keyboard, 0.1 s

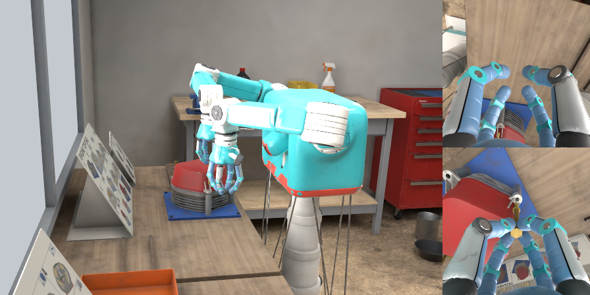R -26 450 1485, 0 100 2, -90 1 -44, 8, tips 0 -11 122, 11 0 122, 0 11 123, -10 0 123. L 22 450 1230, 1 100 0, -38 0 -93, 25, tips 0 19 123, 19 0 123, 0 -19 123, -19 0 123. Base. Camera 1469, 1 26 96, 100 -3 0

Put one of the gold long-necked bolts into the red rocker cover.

R> f1 x8
